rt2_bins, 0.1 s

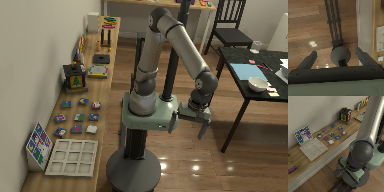R 439 142 1121, 13 -14 -98, -7 -99 13, 110. Base. Camera 1071 -93 1799, -78 7 -63, 1 100 10

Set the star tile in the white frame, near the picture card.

0 128 128 128 128 128 128 0 126 128 128
